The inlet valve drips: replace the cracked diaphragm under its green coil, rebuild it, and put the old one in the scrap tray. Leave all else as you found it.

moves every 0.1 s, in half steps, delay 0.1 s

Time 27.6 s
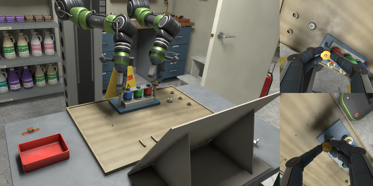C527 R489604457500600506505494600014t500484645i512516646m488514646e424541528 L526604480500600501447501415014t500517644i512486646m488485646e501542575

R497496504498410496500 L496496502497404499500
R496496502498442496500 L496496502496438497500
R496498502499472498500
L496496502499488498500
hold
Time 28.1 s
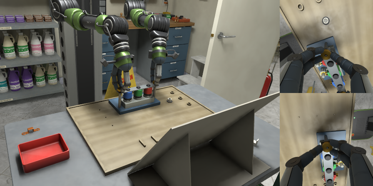C527 R490604458497600504446495584014t500484645i512516646m488514646e418544530 L526603480500600500511500401014t500517644i512486646m488485646e496545580

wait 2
R495494503t500509497i500493498m500495498 L496494502t500491497i500506498m500507498
R494492501502508499500t500501500i500499500m500499500 L496492502499508498500t500501500i500501500m500501500
R494492501502540499500t500499500i500501500m500502500 L496492502502544499500t500502500i500499500m500499500
R494494501502578499500t500498500i500503500m500503500 L495494503502586499500t500502500i500498500m500497500
R496496500500608500500t500497499i500504499m500503499 L496496502500616500500t500503500i500496500m500496500
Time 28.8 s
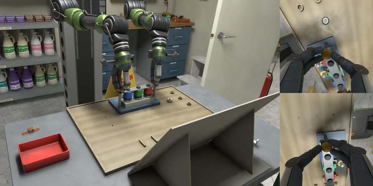C527 R489603458497600505451494587018t500481646i512517647m488516646e418543530 L526603480500600500504500400018t500520645i512485646m488484647e496545580

R496498502500620500500i500505500m500503500 L498498501498628501500m500496500
R498498501498622501500t500498499 L500498500498632501500
R500498500498622501500t500499500m500503500 L500498500498634501500t500500499i500497500m500497500
R500498500499624503500t500499500 L498498501501634502500t500501500
R499498503501624502500t500499501m500502500 L498496501501634502500i500497500m500498500
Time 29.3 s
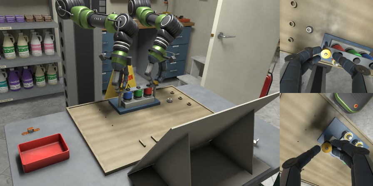C527 R488603458503600506536494593025t500478645i512522647m488520646e426539526 L525603480501600500421501438025t500522645i512481646m488480646e504539571

R497496504501622502500t500499501m500502501 L497496504503634501500t500501501
R495496503501622502500t500499501 L498496505503634501500m500499500
R495496503501622502500 L496496506503634501500
R497496504501620502500 L496496506503630501500
R497496504501594502500 L496498505502600499500
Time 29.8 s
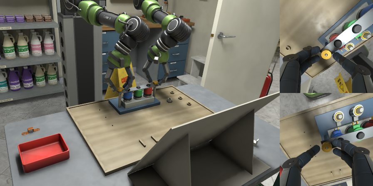C527 R489603458506600501597494525028t500477646i512522647m488522647e437530517 L526603481500600499407501536028t500523645i512478646m488478647e510526553

R497496504501562502500 L498500505502564499500
R497498504500530500500 L498500505502532499500
hold
R497498504
hold
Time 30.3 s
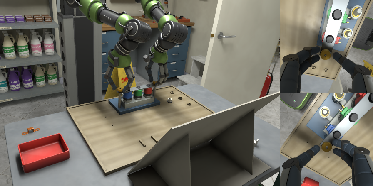C527 R489603458505600499598495479028t500477646i512522647m488522647e440525511 L526603481500600500435500576028t500523645i512478646m488478647e509519545

hold
R496500502500496500500t500504500i500497500m500496500 L497498504500496500500t500497500i500503500m500503500
R498502501500492500500t500506500i500495500m500494500 L497498504502492499500t500495500i500505500m500505500
Ri500495500
Rt500506500i500495500m500494500 Lt500495500i500505500m500505500
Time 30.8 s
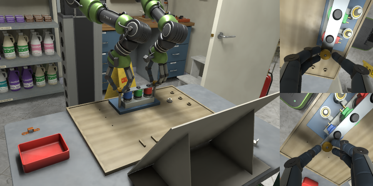C527 R488603458505600499598495482021t500481646i512519647m488519647e440525512 L525604481500600500433500574022t500520645i512481646m488481647e509518545

Rt500501500i500498500m500494500 Lt500495500i500505500m500505500
R497498504500492500500i500500499m500494500 L499496503497492499500t500498500i500502500m500501500
R497498504500458500500t500506498i500496499m500497499 L499496503497456499500t500494497i500504498m500505498
R498500501500420500500t500514495i500491497m500493497 L497498504499412498500t500487494i500509496m500510496
R498498501500392500500t500519492i500486495m500488494 L499498503500382500500t500482492i500513495m500514494
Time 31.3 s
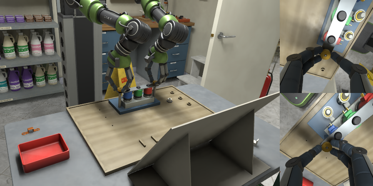C527 R488603458505600500600495497017t500482646i512518647m488515647e440526512 L526604481501600500422501563017t500518645i512484646m488483647e509520546

R499498503500382500500t500519491i500485494m500487494 L498496501498372501500
R499498503500378500500 L498496501498370501500m500513495
R499498503500378500500 L498496501498368501500
R500496504497378499500t500517493 L499496503498368501500
R498496505497378499500 L499496503496368500500
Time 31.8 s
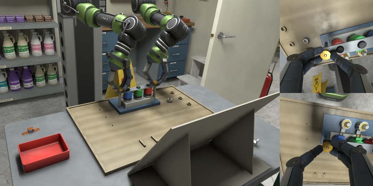C527 R489604457504600505572494570014t500484645i512517646m488514646e432535521 L525604480501600501402501480015t500516645i512485646m488484646e507534562

R498496505497378499500 L499496503497368499500
R498496505499378498500 L499496503497368499500
R497498504499378498500 L500496504497368499500
R497498504499384498500 L500496504496374497500
R497496504498410496500 L499496503496404497500
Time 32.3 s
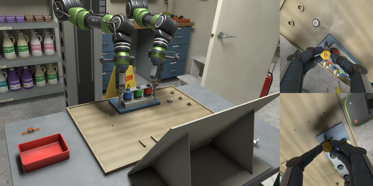C527 R489604457499600507487493599014t500484645i512516646m488514646e422542528 L526604480500600502465501406015t500517645i512485646m488485646e500543577

R496496502498442496500 L499496503496440497500
R495496503499470498500 L499496503499470498500
hold
hold
hold
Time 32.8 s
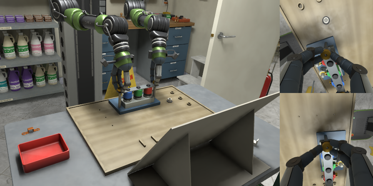C527 R490603458497600505445494583014t500484645i512516646m488514646e418544530 L526604480500600500512500401015t500517645i512485646m488485646e496545580

hold
R495494503t500509497i500493498m500494498 L497494504t500491497i500506498m500506498
R494492501500508500500t500501500i500499500m500499500 L497492504499508498500t500499500i500501500m500501500
R494492501500540500500t500499500i500502500m500502500 L497492504500542500500t500501500i500499500m500499500
R494494501500578500500t500498500i500503500m500503500 L497492504500582500500t500502500i500497500m500497500
R496496500500606500500t500498499i500504500m500503499 L497494504500614500500t500503499i500496499m500496499
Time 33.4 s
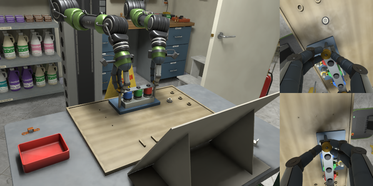C527 R489603458497600505451494587018t500481646i512517646m488515647e418543530 L526603480500600500504500400018t500519646i512484646m488484646e496545580

R498498501500618500500t500496499i500505500m500506499 L496498502500626500500i500496500m500496500
R498498501498620501500t500496499i500503500m500505500 L498500501500630500500t500502499
R500498500499622503500 L500498500501630502500t500501500i500498500m500498500
R498496501499622503500t500499500i500501500 L498498501501632502500i500498500m500498500
R498496501501622502500 L498496501501632502500t500501501
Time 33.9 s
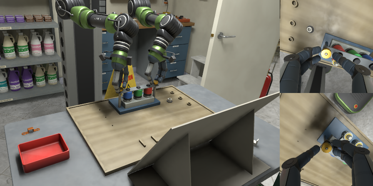C527 R488603458502600506535494594028t500476645i512522646m488521646e426539526 L525603481502600500423502437025t500522645i512480646m488480646e503540571

R497496504501622502500m500501500 L497496504501630502500m500498501
R496496502501622502500 L497496504503630501500
R497496504501622502500 L496498505503630501500i500499500
R497496504501618502500 L496498505503626501500
R495498503501592502500 L496498506503598501500
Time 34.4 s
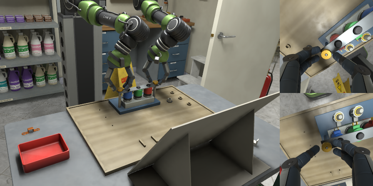C527 R489603458506600502593494536029t500476645i512522646m488522646e437530517 L526603480501600499402502522028t500523646i512478646m488477647e509527554

R495498503501560502500 L498498505503564501500
R497498504500530500500 L498500505503532501500
R499496503500512500500 L498498505502514499500
hold
hold
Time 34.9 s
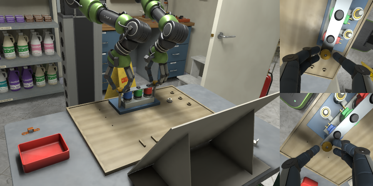C527 R488603458505600499598495481029t500476645i512522646m488523646e440525512 L526603481500600500431500572029t500523646i512478646m488477647e510519545

R497498504
hold
hold
R499500503500496500500t500502500i500497500m500497500 L496498502500496500500t500496500i500502501m500504500
R499502503500494500500t500504500i500495500m500495500 L496498502500492500500t500495500i500504501m500506500
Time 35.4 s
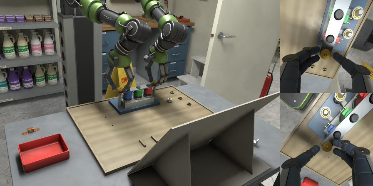C527 R488603458505600499598495481029t500476645i512522646m488522646e440525512 L526603481500600500431500573029t500523646i512478646m488477647e509519545

R499502503500494500500 Lt500495500i500504500
Rt500504500i500495500m500495500 Lt500495500i500506500m500506500
Rt500504500i500495500m500495500 Lt500499500i500506500m500501500
R497498504500492500500t500504500i500495500m500495500 L498496505500492500500i500505500
R496498502499458498500t500501500i500499500m500499500 L499498503497456499500i500506499
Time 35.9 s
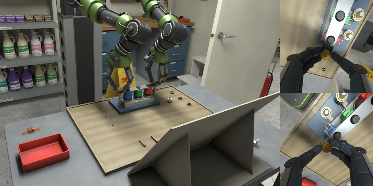C527 R489603458505600500599495485018t500481645i512517647m488516647e440525512 L525603481500600500429500570019t500519646i512484647m488482647e510519545

R498498501499420498500t500507498i500495498m500495498 L499498503497414499500t500492497i500505498m500508497
R498498501497394499500t500513494i500489495m500490495 L497498504498384501500t500486494i500509496m500512496
R499496503498382501500t500517492i500485494m500488495 L498496505498374501500t500480491i500511495m500515494
R499496503498380501500 L498496505499372503500i500512495
R499496503498380501500t500516493i500485494m500488495 L497496504499370503500
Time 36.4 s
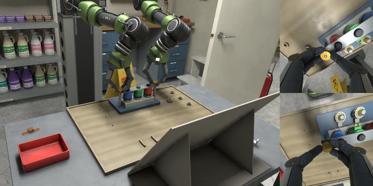C527 R489604458506600503591494540015t500483644i512516646m488514646e436531518 L525604480501600500401501516014t500517645i512487646m488484647e509529556

R499496503497380499500m500488496 L497496504498370501500m500515495
R497496504497380499500 L497496504498370501500t500483493
R497496504497378499500 L498496505498370501500
R497496504499378498500 L498496505498370501500
R497496504499380498500 L497496504497370499500
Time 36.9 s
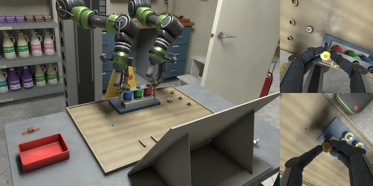C527 R489604458500600506513494599014t500484644i512516646m488514646e425540527 L526604480500600501440501420014t500517645i512487646m488484647e503540572

R497496504499386498500 L496496505497376499500
R497496504496412497500 L495496503497406499500
R496496502498442496500 L495496503497440499500
R496496502499472498500 L495496503497470499500
hold
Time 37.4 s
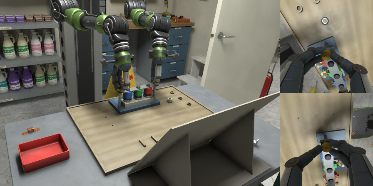C527 R489604458497600504450495586014t500483644i512515646m488513646e418544530 L526604480499600500506500400014t500517645i512487646m488484647e497545580

L495496503499496498500
hold
hold
R496492502t500512496i500489496m500492497 L494494501t500487495i500508497m500511496
R496490500502506499500t500504499i500496499m500497499 L494492501500508500500t500495499i500503499m500504499
R496492500502540499500t500499500i500501500m500501500 L495492503502544499500t500501500i500499500m500499500
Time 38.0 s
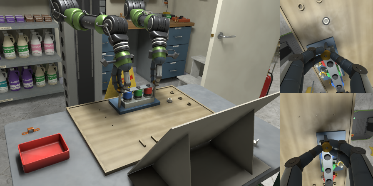C527 R489603458497600504445495584014t500483644i512515646m488513646e418544530 L526604480500600500512500401014t500517645i512487646m488484647e496545580

R496492500500578500500t500498500i500502500m500502500 L495492503502586499500t500502500i500498500m500498500
R496494500500606500500t500498500i500504500m500503500 L494494501500616500500t500502500i500497500m500496500
R496496502500618500500t500498500i500504500m500503500 L496496500498628501500t500502499i500496500m500495500
R498498501498622501500t500498499 L497496499498632501500t500504500i500493500m500495500
R500498500498622501500 L500496500498634501500i500493500
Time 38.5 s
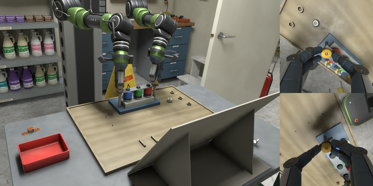C527 R488603458500600507498493600022t500479645i512519647m488517647e422542528 L525603481501600501452501412022t500521645i512482647m488481647e500542576

R500498500498622501500i500502500m500503500 L498498501501634502500t500501500i500495500
R498498501498622501500t500499501i500502500m500504500 L498498501501634502500i500499500
R496496502501622502500 L499496503501634502500
R496496505501622502500t500499501 L497496504503634501500
R496496505501622502500i500501500 L498496505503634501500
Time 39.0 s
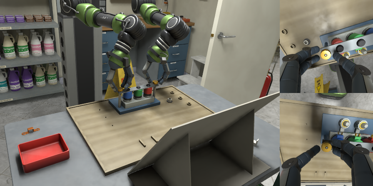C527 R489603458505600503580494560027t500477645i512522647m488522647e433534521 L526603480501600499400501495029t500523645i512477647m488478647e508532560

R497498504501618502500 L496496505503630501500
R496496502501592502500 L496498506503600501500
R496496502501560502500 L498498505502564499500
R497496504500530500500 L498498505502532499500
hold
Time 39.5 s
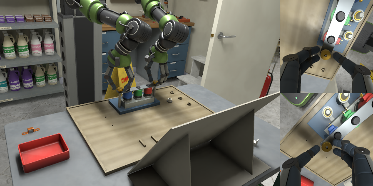C527 R489603458505600499599495490028t500477645i512523647m488522647e440526512 L525603481499600499428500569029t500523645i512477647m488478647e509520546

R497498504
R497498504502500499500
hold
R498498501
hold
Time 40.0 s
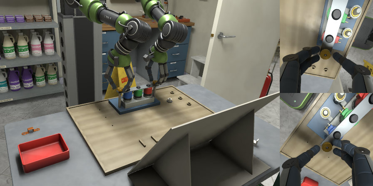C527 R488602458505600499598495481029t500477645i512523647m488522647e440525512 L526603481500600500435500576029t500523645i512477647m488478647e509518545

Rt500503500i500497500m500497500 L497498504t500497500i500504500m500504500
R499500503500496500500t500505500i500495500m500495500 L497498504499496498500t500495500i500505500m500506500
R499502503498494501500i500495500m500495500 L497498504499494498500i500505500
R499502503498494501500t500505500i500495500m500495500 L498498505499494498500t500495500i500505500m500506500
Rt500499500i500495500m500495500 Lt500495500i500505500m500501500
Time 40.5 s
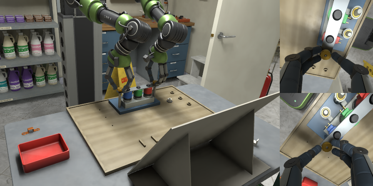C527 R489603458505600499598495483021t500481645i512519647m488519647e440525512 L525603481500600500433500575021t500519645i512481647m488482647e509519545

Rt500499500i500495500m500495500 Lt500501500i500505500
R496500502500494500500t500503499i500498499m500498499 L499498503500494500500t500497499i500503499m500505498
R496500502500462500500t500512496i500494497m500494497 L499498503500458500500t500490496i500508497m500511496
R496500502500424500500t500518493i500489495m500490495 L498498501500416500500t500486495i500510496m500513496
R498498501499394498500t500519492i500486494m500488495 L499498503500386500500i500508496m500511496
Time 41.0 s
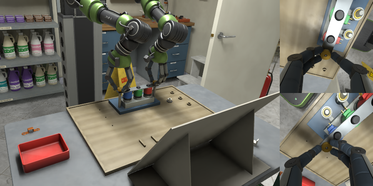C527 R489603458505600499599495487018t500481645i512516647m488515647e440526512 L526603481501600500430501572017t500518645i512484647m488483647e509520546

R500496500500384500500t500517493 L497496504498374501500t500485494i500509496m500511496
R501496502500380500500i500486495 L499496503498370501500t500484493i500510496m500513495
R501498502498380501500 L498498501498368501500t500482492i500512495m500514494
R499498503497378499500 L498498501498368501500
R499496503497380499500 L499496503497368499500
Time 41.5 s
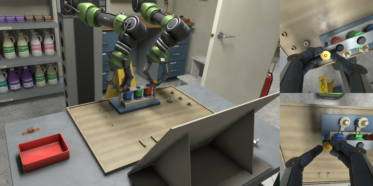C527 R489603458504600504578494562014t500484644i512516646m488514646e432535522 L526604480501600501400501492015t500517645i512485646m488484647e507533562

R499496503497380499500 L499496503497368499500t500483493
R499498503499380498500 L499496503497368499500
R499498503499380498500 L499496503497368499500
R499496503499382498500 L499496503497374499500
R497496504499408498500 L499496503496402497500
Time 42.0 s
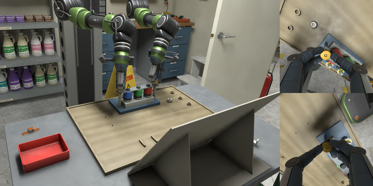C527 R489603458499600506488494599014t500484644i512516646m488514646e422542528 L526603480500600502464501407014t500517645i512485646m488485646e500543577

R496496502499440498500 L499496503496436497500
R496498502499470498500 L497496504498468496500
hold
hold
L499496503500500500500
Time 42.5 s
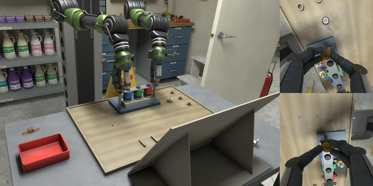C527 R489603458497600504446495584014t500484644i512516646m488514646e418544530 L526603480500600500511500401015t500517645i512485646m488485646e496545580

hold
hold
R496494502t500513495i500489496m500491497 L496494502t500486494i500510496m500511496
R496492502500506500500t500505499i500496499m500496499 L496492502500508500500t500495498i500504499m500504499
R496492502500540500500t500499500i500501500m500501500 L497492504502544499500t500501500i500499500m500499500
R494494501502578499500t500498500i500502500m500502500 L497492504502584499500t500502500i500498500m500498500
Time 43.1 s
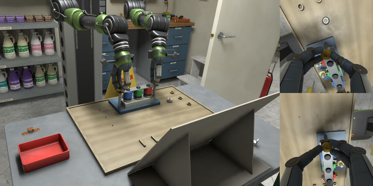C527 R489603458497600504446495584015t500483645i512516646m488515646e418544530 L526603480500600500510500401015t500517645i512485646m488484647e496545580

R496494500501608497500t500498500i500503500m500503500 L496494502500614500500t500502500i500497500m500497500
R496496502499618498500t500497500i500504500m500503500 L496498502500628500500t500503500i500496500m500496500
R498498501498622501500 L498500501498632501500m500496500
R500498500499622503500t500498499 L498498501499634503500i500497500m500496500
R500498500499624503500t500499500i500502500m500503500 L498498501501634502500t500501500
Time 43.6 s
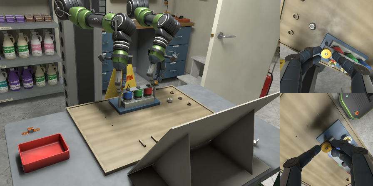C527 R488602458501600506508494600023t500479645i512519647m488518646e424541528 L525603481502600501444502417023t500521645i512481646m488481647e502541573

R498498501500624500500i500502500 L499498503503634501500t500501500i500498500
R497498504500624500500t500499501m500503500 L497498504503634501500
R495496503500622500500 L496496505503634501500t500501500
R497496504501622502500 L496496505503634501500i500499500
R497496504501618502500 L496498506504630500500
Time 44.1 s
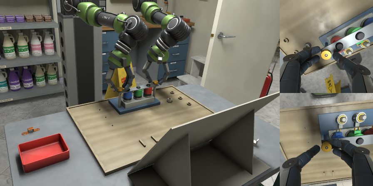C527 R489603458506600502590494543028t500477646i512522647m488522646e435532519 L526603480501600499401502516028t500523645i512478647m488478647e509529557

R497496504501594502500 L496500506504600500500
R495496503501562502500 L498500505503566501500
R497498504502530499500 L498498505502532499500
hold
hold
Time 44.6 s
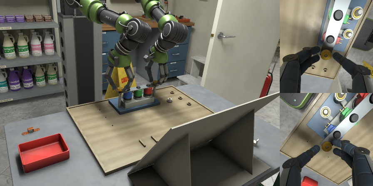C527 R488603458505600499598495482029t500477646i512522647m488522646e440525512 L526603480500600500433500574029t500523645i512478647m488478647e509519545

R496496502500500500500
hold
R498498501t500504500i500497500m500497500 Lt500497500i500503500m500504500
R498500501500496500500t500506500i500495500m500495500 L497498504500496500500t500495500i500505500m500505500
R498502501500494500500t500506500i500495500 L497498504500494500500m500505500
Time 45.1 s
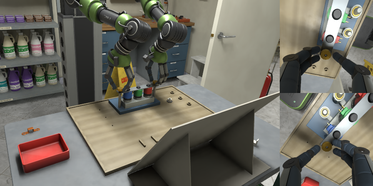C527 R488603458505600499598495480026t500478646i512521647m488521646e440525512 L526603481501600500435500576026t500522645i512479647m488479647e509518545

R497502504500494500500t500506500i500495500m500495500 L498498505500494500500t500495500i500505500m500505500
Rt500501500i500495500m500495500 Lt500495500i500505500m500505500
Ri500499500m500495500 Lt500501500i500505500m500501500
R499500503500494500500t500505498i500497499m500498499 L497498504500494500500t500497499i500502499m500503499
R498500501500462500500t500513495i500492497m500494497 L499498503498458501500t500490496i500507497m500509497
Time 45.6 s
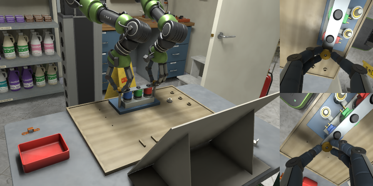C527 R488603458505600499598495483018t500481646i512517647m488516647e440525512 L526603481501600500432500574019t500519646i512484647m488482647e509519545

R498500501500422500500t500516494i500489496m500492497 L497498504498416501500t500486494i500509496m500511495
R498498501498394501500t500517493i500488495m500491496 L499498503498384501500t500487495m500511496
R500496500498382501500t500517493i500487495m500489496 L499496503500372500500t500486495i500509497m500512496
R500498500498378501500t500518492i500485494m500487495 L499496503498370501500t500485494i500510496m500513495
R500498500498378501500 L499496503498368501500t500483493i500512496m500514495
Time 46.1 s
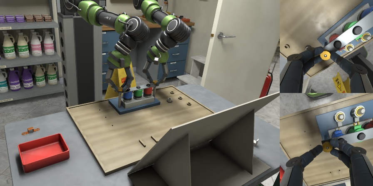C527 R488603458505600503589494546015t500484645i512517646m488515646e436531518 L525603480501600500401501512015t500517645i512485646m488484647e509528555

R499496503498378501500 L499496503498368501500
R499496503497380499500 L499496503498368501500
R499498503499380498500 L500498504498368501500
R499498503499380498500 L498498505497368499500
R499498503499378498500 L498496505497368499500
